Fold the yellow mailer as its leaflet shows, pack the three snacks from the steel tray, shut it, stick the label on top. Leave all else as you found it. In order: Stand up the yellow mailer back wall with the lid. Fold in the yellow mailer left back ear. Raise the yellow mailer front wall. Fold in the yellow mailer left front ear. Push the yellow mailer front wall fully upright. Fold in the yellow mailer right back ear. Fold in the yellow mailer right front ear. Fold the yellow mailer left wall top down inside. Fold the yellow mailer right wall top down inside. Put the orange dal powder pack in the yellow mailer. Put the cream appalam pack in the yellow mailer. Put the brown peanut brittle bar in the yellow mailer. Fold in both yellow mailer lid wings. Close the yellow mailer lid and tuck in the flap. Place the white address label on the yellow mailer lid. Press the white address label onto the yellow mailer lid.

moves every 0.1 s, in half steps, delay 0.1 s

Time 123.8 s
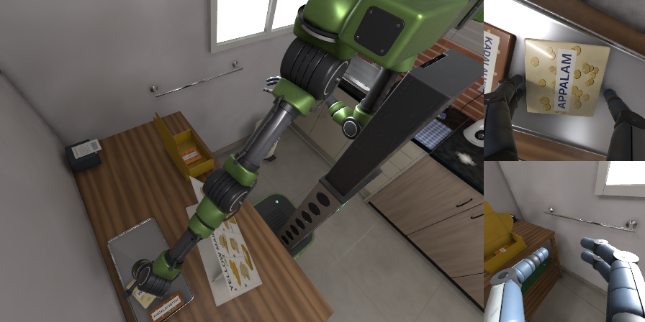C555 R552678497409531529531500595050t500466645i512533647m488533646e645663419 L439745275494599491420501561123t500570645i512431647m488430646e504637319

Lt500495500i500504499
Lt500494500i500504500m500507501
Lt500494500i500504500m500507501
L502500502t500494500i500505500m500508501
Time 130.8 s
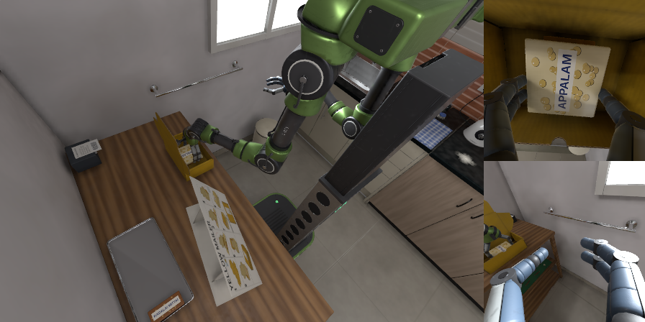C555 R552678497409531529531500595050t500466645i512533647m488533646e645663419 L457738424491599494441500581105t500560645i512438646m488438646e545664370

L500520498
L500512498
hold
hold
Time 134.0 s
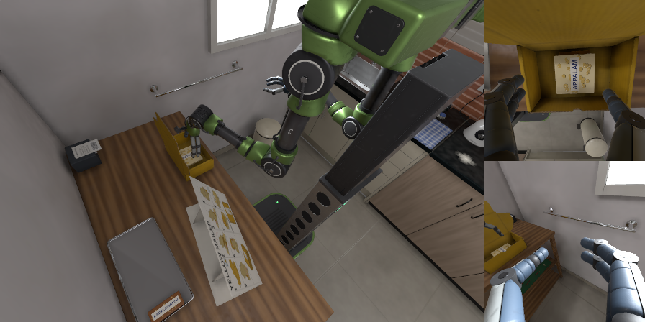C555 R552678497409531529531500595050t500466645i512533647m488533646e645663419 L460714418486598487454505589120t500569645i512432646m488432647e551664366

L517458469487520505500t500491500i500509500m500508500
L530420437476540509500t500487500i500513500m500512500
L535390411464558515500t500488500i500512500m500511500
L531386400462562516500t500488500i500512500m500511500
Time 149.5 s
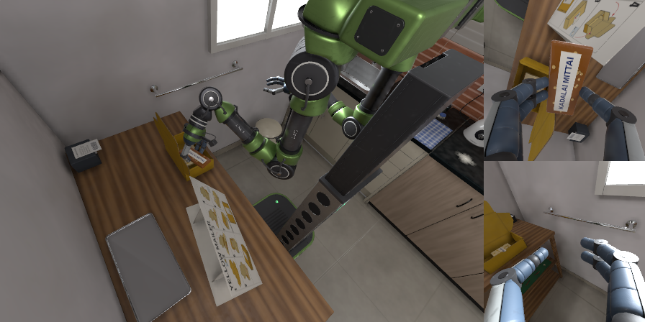C555 R552678497409531529531500595050t500466645i512533647m488533646e645663419 L473676377490599496445492417045t500531645i512469646m488468647e556664364

L489594620506528499500
L474600615508526500500
L461602608508524500500
L448604599508522500500
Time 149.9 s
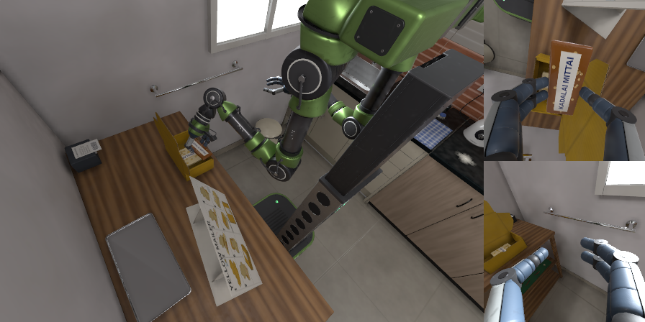C555 R552678497409531529531500595050t500466645i512533647m488533646e645663419 L472691398491600500432494427045t500531645i512469646m488468647e555664363

L447596587508520500500
L451580567508514500500
L458562552506512499500
L463552541506510501500
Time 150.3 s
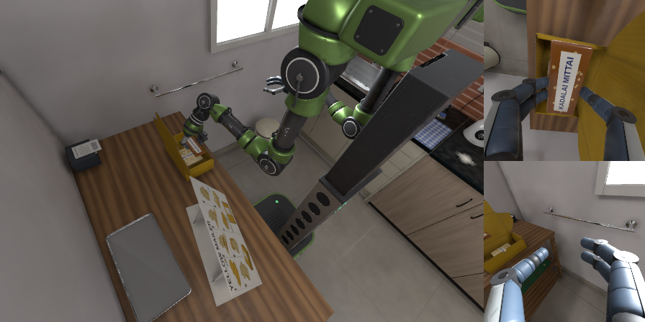C555 R552678497409531529531500595050t500466645i512533647m488533646e645663419 L463707414492600505424497435045t500531645i512469646m488468647e547664369

L464550537506510501500
L464550537506508501500
L471540531504506499500
L482524519
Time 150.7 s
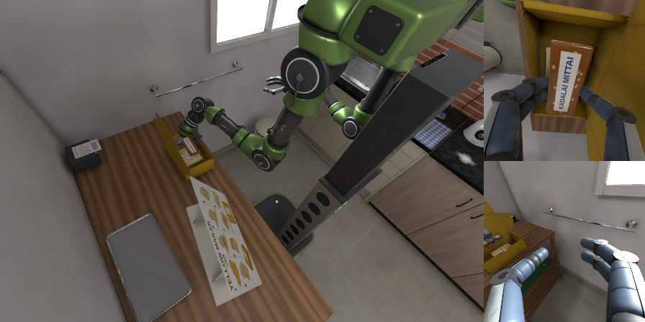C555 R552678497409531529531500595050t500466645i512533647m488533646e645663419 L457717421493599508420499439045t500531645i512469646m488468647e542664373

L492508507502502500500
L500500500
hold
hold
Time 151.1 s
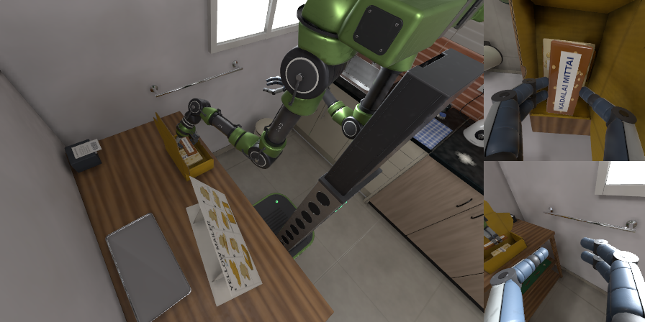C555 R552678497409531529531500595050t500466645i512533647m488533646e645663419 L454720423493599509419500441045t500531645i512469646m488468647e540663375

hold
L502522498
L502548500
L502568500
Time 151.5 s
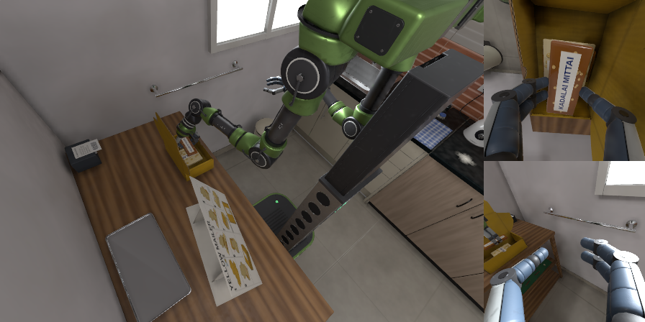C555 R552678497409531529531500595050t500466645i512533647m488533646e645663419 L454720423493599510419500441045t500531645i512469646m488468647e540663375

L502568500
L502556498
L502542498
L500530498
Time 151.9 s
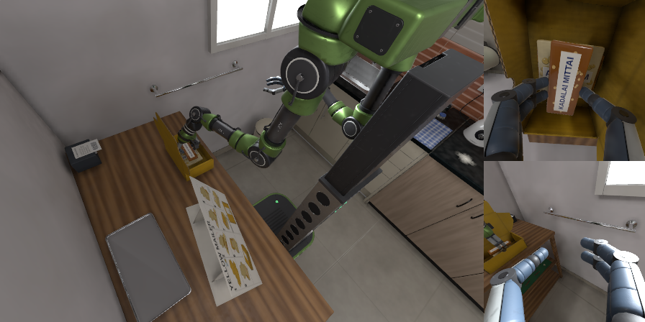C555 R552678497409531529531500595050t500466645i512533647m488533646e645663419 L454732424493599509419500441045t500531645i512469646m488468647e539663375

L500526498
L500516498
hold
hold
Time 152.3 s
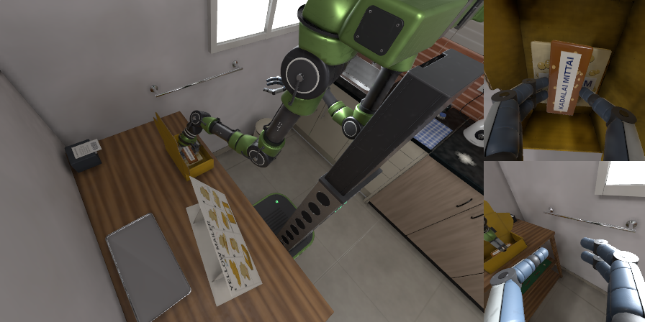C555 R552678497409531529531500595050t500466645i512533647m488533646e645663419 L454737423493599509419500441045t500531645i512469646m488468647e538663376

hold
Lt500495499i500505499m500505499
Lt500501500i500501500m500501500
Lt500502500i500498500m500498500
Lt500502500i500497500m500497500
Lt500503500i500496500m500496500
Lt500508500i500492500m500493500
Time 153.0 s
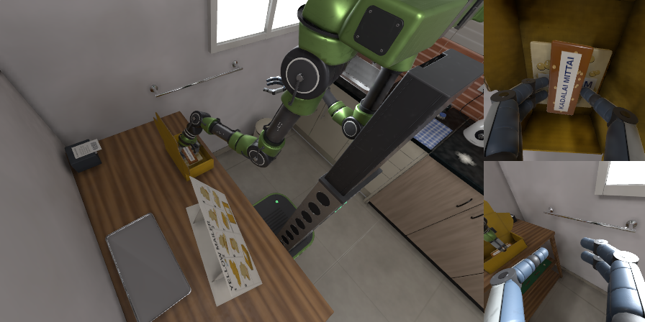C555 R552678497409531529531500595050t500466645i512533647m488533646e645663419 L454737423493599509419500441049t500534645i512468646m488466647e538663376

Lt500507500
Lm500496500
hold
hold
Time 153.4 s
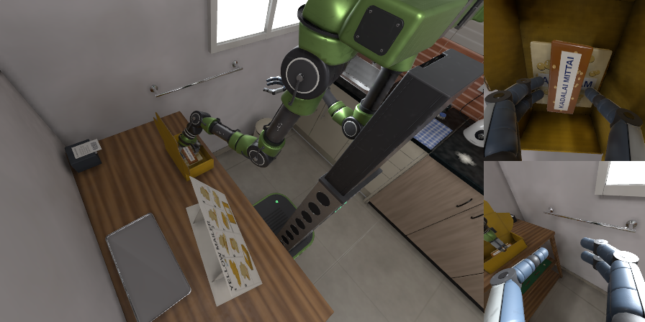C555 R552678497409531529531500595050t500466645i512533647m488533646e645663419 L454737423493599509419500441063t500541645i512461646m488460647e538663376

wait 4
L502472498
L502426498
L506382501503500507500
L513360505509500514500
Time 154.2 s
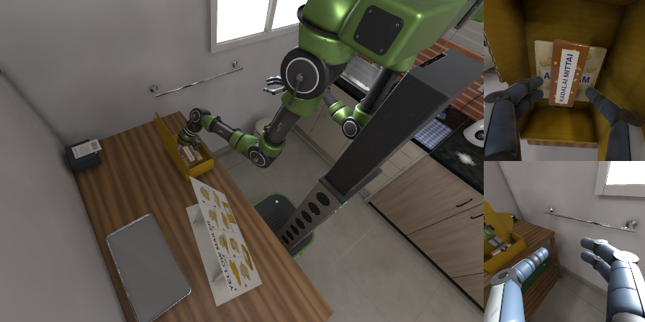C555 R552678497409531529531500595050t500466645i512533647m488533646e645663419 L454730423493599510419500441063t500541645i512460646m488460647e539663375

L526376520524492513500
L540412543545476499500
L551442566561462482500
L556456575570454470500
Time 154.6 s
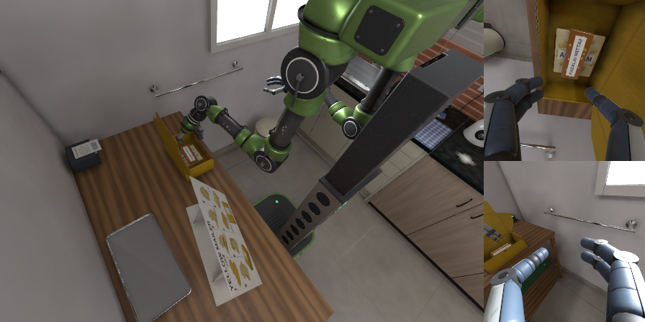C555 R553678496409531529531500595050t500466645i512533647m488533646e645663419 L459711428487596525424507435063t500541645i512460646m488460647e545664371

L553456577571450464500
L553456570567448461500
L552456564564446456500
L551456560561446454500
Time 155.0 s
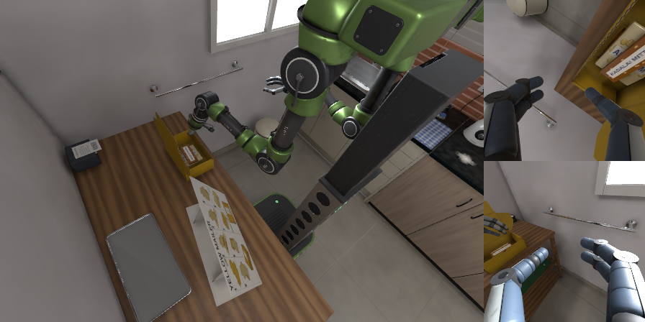C555 R552678497409531529531500595050t500466645i512533647m488533646e645663419 L468704442492581558450548427064t500541645i512460646m488460647e547664369

L546458555558446449500
L543462548554444446500
L540464541551444443500
L539468537548446439500
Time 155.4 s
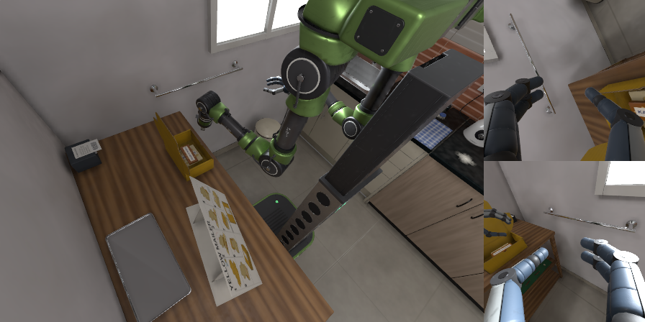C555 R552678497409531529531500595050t500466645i512533647m488533646e645663419 L475696452489560579492579439064t500541645i512460646m488460647e549664367

L538470531542448435500
L540472525539450431500
L539474518535452430500
L539476517534454427500
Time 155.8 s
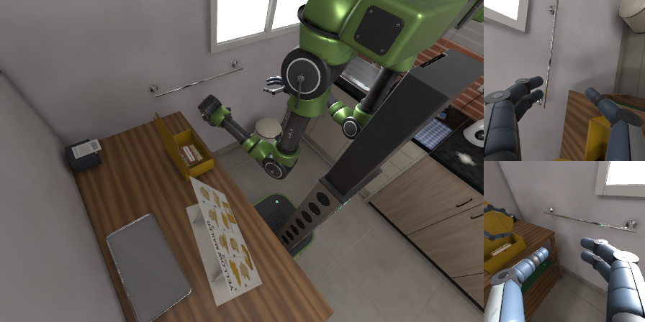C555 R552678497409531529531500595050t500466645i512533647m488533646e645663419 L482691458482544588540585465064t500541645i512460646m488460647e553664365

L541480511531458423500
L543484509527462420500
L544486503524466417500
L549488502522470415500
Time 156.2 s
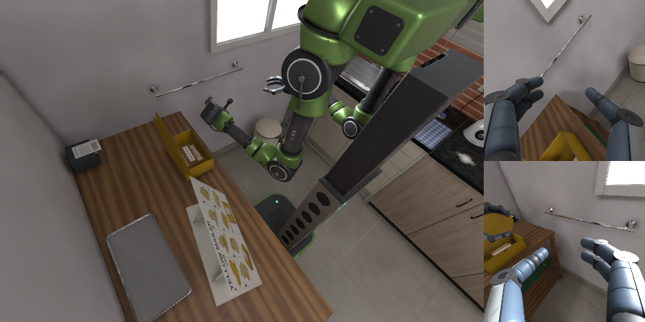C555 R552678497409531529531500595050t500466645i512533647m488533646e645663419 L488687460478538590579561494064t500541645i512460646m488460647e556664362

L551482499520476414500
L556472496519480412500
L548470494513488427500
L532478494508494455500
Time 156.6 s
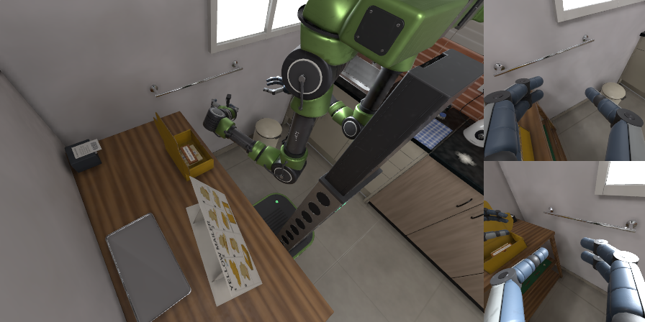C555 R552678497409531529531500595050t500466645i512533647m488533646e645663419 L497684460483538591598514512064t500541645i512460646m488460647e560663360

hold
hold
L502500500502500500500
hold
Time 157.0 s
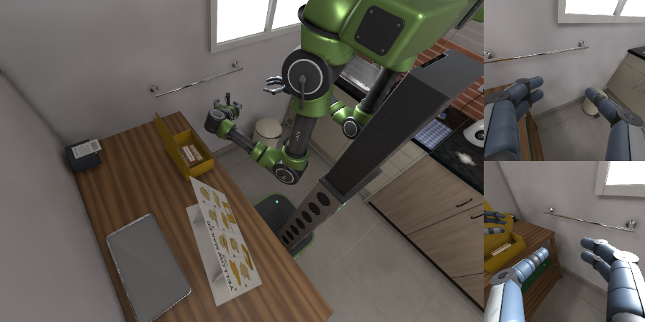C555 R552678497409531529531500595050t500466645i512533647m488533646e645663419 L500682460487538592599500514064t500541645i512460646m488460647e561663359

hold
hold
B500499502
B502497506
L500498498 B504493513
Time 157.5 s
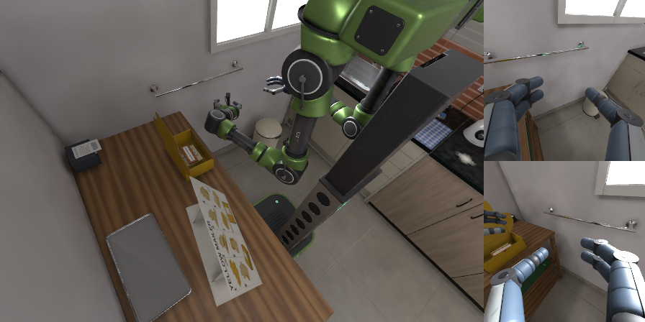C555 R552678497409531529531500595050t500466645i512533647m488533646e645663419 L500682460487537592599500514064t500541645i512460646m488460647e562663359

B506488520
B507484528
B509480534
B511477541
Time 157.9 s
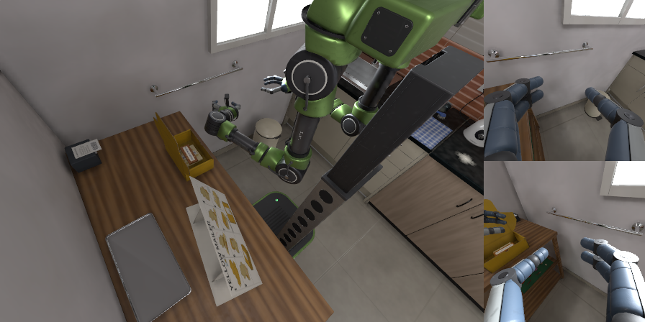C555 R548678497408531524526500597050t500466645i512533647m488533646e645663425 L497682458482537591598500519064t500541645i512460646m488460647e565663361

B513473547
B515471554
B517467559
L502500501 B519464565
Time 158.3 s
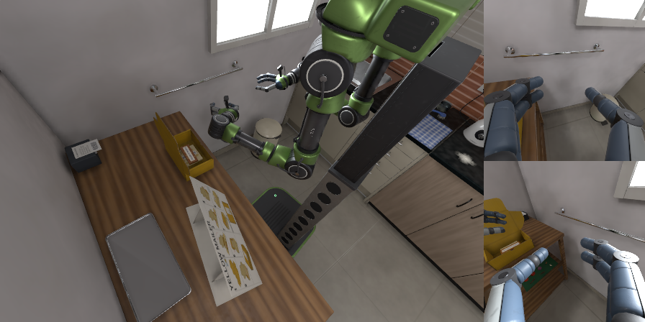C555 R540678500406531512513500599050t500466645i512533647m488533646e645663440 L494682454470537588595500532064t500541645i512460646m488460647e573663366

B521461570
B522460574
B523458578
B524456581
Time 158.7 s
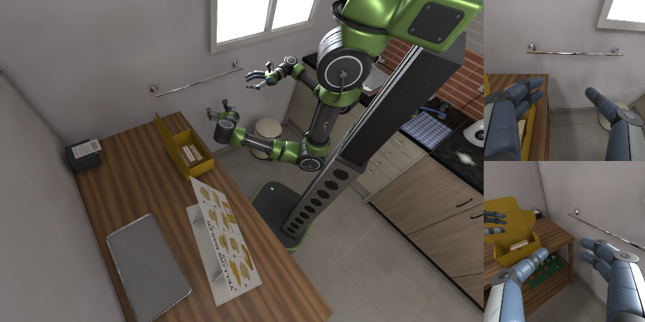C555 R525678501405531494493500600050t500466645i512533647m488533646e640663463 L490682447454537580587500550064t500541645i512460646m488460647e584663376

B525454584
B526453586
B527452588
B527451589
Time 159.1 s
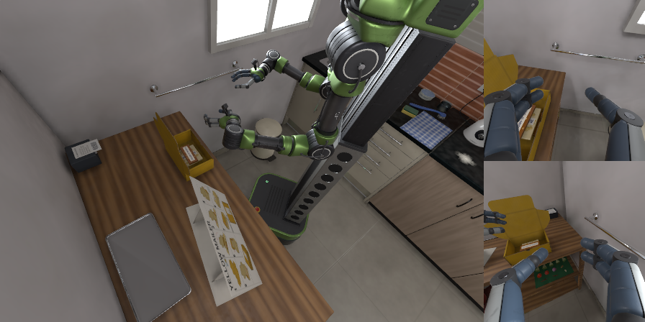C555 R508678498409531471470500595050t500466645i512533647m488533646e628663488 L486682437436537567572500569064t500541645i512460646m488460647e595663391

B527451590
B527451590
B527451589
B526452588
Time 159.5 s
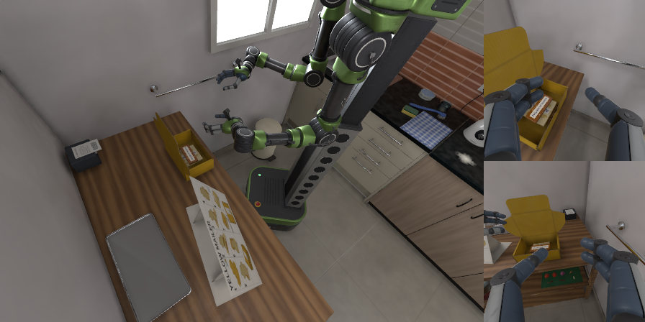C555 R491678490420531449447500585050t500466645i512533647m488533646e609663511 L485682427421537549553500585064t500541645i512460646m488460647e602663409

B526453586
B525455584
B524456580
B522458577
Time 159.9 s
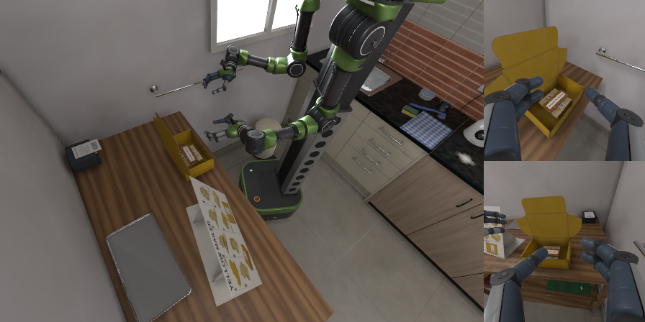C555 R476678479434531431428500569050t500466645i512533647m488533646e586663529 L486682416412537528530500595064t500541645i512460646m488460647e604663428

B521460573
B520463569
B519465563
B517468558
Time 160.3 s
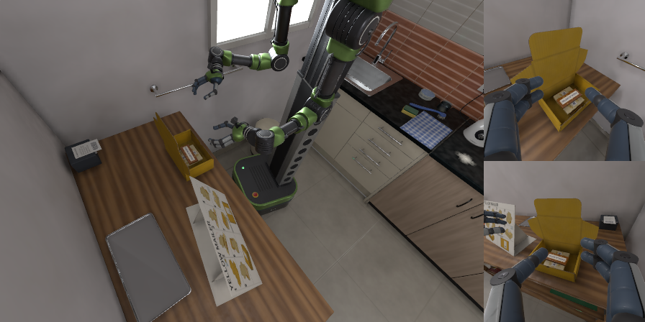C555 R467678467450531419415500552050t500466645i512533647m488533646e564663539 L490682407408537509509500600064t500541645i512460646m488460647e603663444

B515471552
B513474546
B511478540
B509482533
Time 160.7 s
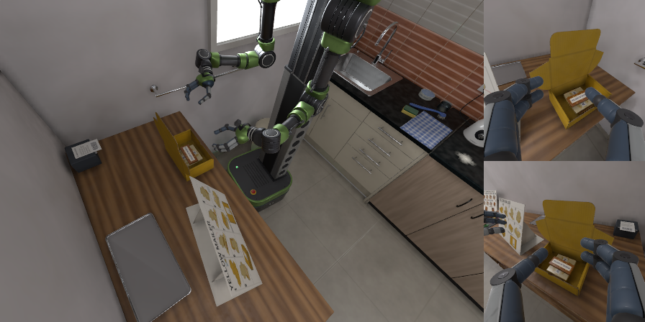C555 R461678457463531412408500538050t500466645i512533647m488533646e546663543 L493682402407538494494500600064t500541645i512460646m488460647e599663455

B507486526
B504489519
B503493512
hold
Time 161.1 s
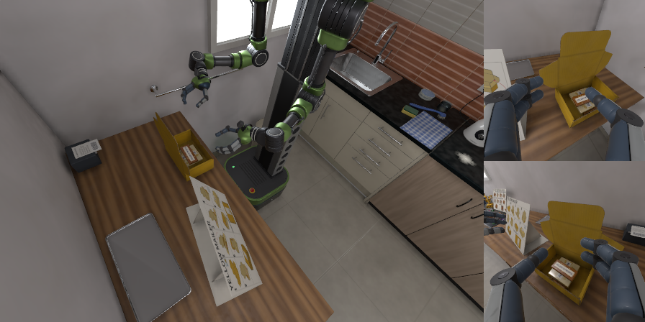C555 R459678452471531409405500531050t500466645i512533647m488533646e537663544 L495682399408538487486500599064t500541645i512460646m488460647e597663460

hold
hold
hold
E491503
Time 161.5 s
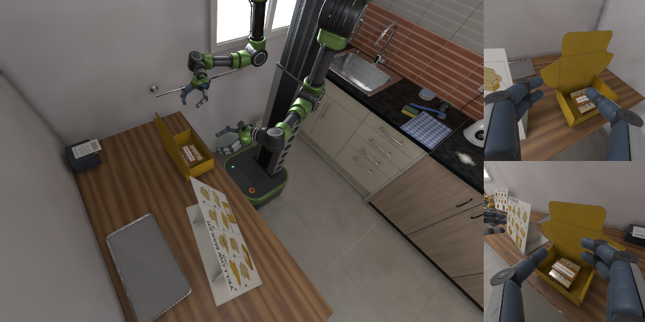C555 R459678451471531409405500530050t500466645i512533647m488533646e536663544 L496682398408537486485500599064t500541645i512460646m488460647e596663461

E467510
E432520
E398530
E374537
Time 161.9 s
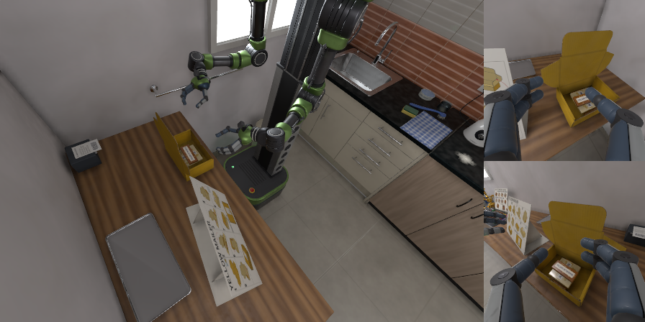C555 R459678451471531409405500530050t500466645i512533647m488533646e536663544 L496682398408537486485500599064t500541645i512460646m488460647e596663461

E364540
E372537
E395530
E431520
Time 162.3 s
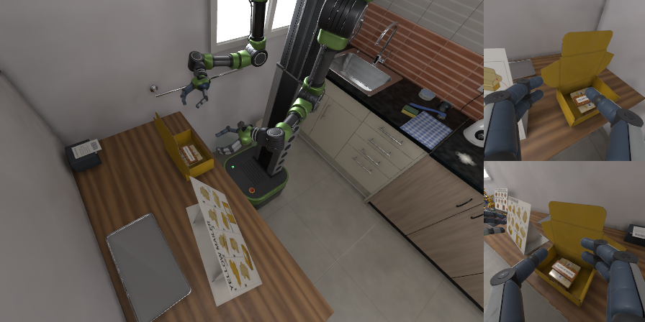C555 R459678451471531409405500530050t500466645i512533647m488533646e536663544 L496682398408537486485500599064t500541645i512460646m488460647e596663461

hold
hold
hold
hold
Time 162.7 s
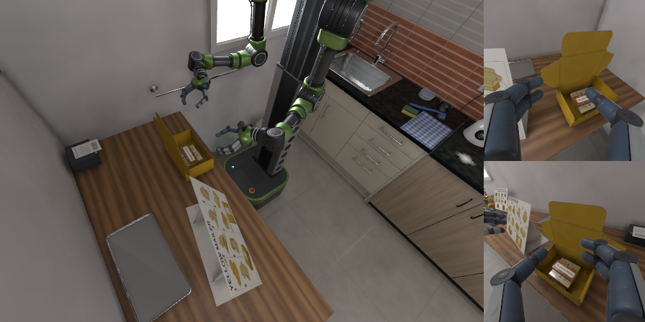C555 R459678451471531409405500530050t500466645i512533647m488533646e536663544 L495682398408537486485500599064t500541645i512460646m488460647e596663461

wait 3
R501506502e500506500 L501506502e500506500
R501520502e500520500 L501520502e500520500
R501538502e500538500 L501538502e500538500
R501554502e500550500 L501554502e500550500
